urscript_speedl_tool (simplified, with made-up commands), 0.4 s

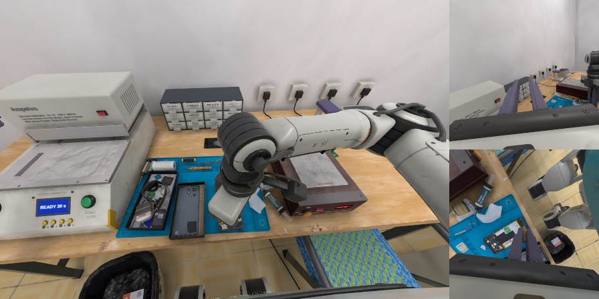R 26 391 143, 0 100 0, -54 0 -84, 9. L -370 130 195, 62 -1 79, 79 0 -62, 24. Base. Head -5 46. Camera 485, 0 72 70, 100 0 0

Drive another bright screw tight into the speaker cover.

right: speedl(in_tool([0.003, -0.001, 0.007, 0.01, -0.01, 1.62]), a=5)
right: rq_move(255)
left: speedl(in_tool([0.000, 0.000, 0.000, 0.00, 0.00, 0.00]), a=5)
left: rq_move(207)
set_base([0.000, 0.000, 0.000])
set_head([0.00, 0.00])
